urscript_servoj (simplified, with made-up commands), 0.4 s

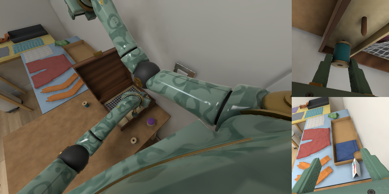R joints 72 -16 -8 69 152 90 -24, 716 -26 477, 84 25 -48, 28 -96 0, 73. L joints 39 -6 -66 75 41 -63 24, 435 -199 76, 34 -58 -74, 87 50 0, 31. Torso joints 393. Base. Camera 112 -32 619, 51 -25 -82, -45 -89 0
right: servoj([1.2545, -0.2853, -0.1437, 1.2060, 2.6597, 1.5756, -0.4266])
right: rq_move(86)
left: servoj([0.6846, -0.1122, -1.1534, 1.3151, 0.7186, -1.0947, 0.4144])
left: rq_move(183)
set_torso([0.393])
set_base([0.000, 0.000, 0.0000])

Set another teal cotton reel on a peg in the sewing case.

left: servoj([0.6784, -0.1155, -1.1596, 1.2898, 0.7059, -1.0639, 0.4003])
left: rq_move(189)
set_base([0.000, 0.000, 0.0003])
